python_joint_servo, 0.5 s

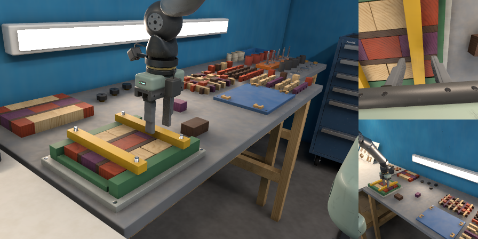R joints -32 36 -11 106 10 40 14, 505 194 74, 0 -1 -100, 0 -100 1, 47. Torso joints 514. Base. Camera 100 683 351, 54 -75 -38, -79 -60 7
arm.servo_j([-0.552, 0.621, -0.199, 1.850, 0.175, 0.691, 0.251])
arm.gripper.move(0.047)
torso.move(0.514)
base.move(0.000, 0.000, 0.000)

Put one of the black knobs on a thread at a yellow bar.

arm.servo_j([-0.409, 0.645, -0.195, 1.741, 0.162, 0.715, 0.106])
